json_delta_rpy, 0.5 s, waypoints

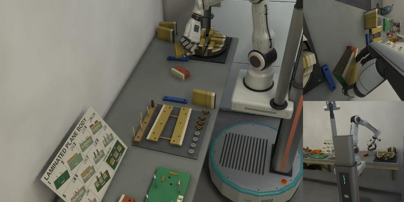R 532 -130 990, 60 -2 -80, -37 88 -30, 60, tips 22 11 177, 21 122 178, 9 63 90, -14 60 80, -31 59 73. Base. Camera 46 1541 2164, 30 -67 -68, -94 -33 -9

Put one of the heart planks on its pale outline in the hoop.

{"arm": {"position": {"x": 27.1, "y": 13.9, "z": 10.1}, "rotation": {"roll": -2.6, "pitch": 11.8, "yaw": 13.2}, "grip": 0.33, "thumb": {"thumb_x": 0.0, "thumb_y": 21.5, "thumb_z": -1.2}, "index": {"index_x": 1.1, "index_y": -22.0, "index_z": -1.3}, "middle": {"middle_x": 0.0, "middle_y": -0.1, "middle_z": 0.0}, "ring": {"ring_x": -0.3, "ring_y": 0.1, "ring_z": -0.2}, "little": {"little_x": 0.6, "little_y": -0.2, "little_z": 0.0}}, "base": {"forward": 0.0, "left": -0.2, "turn_left": 0.0}}
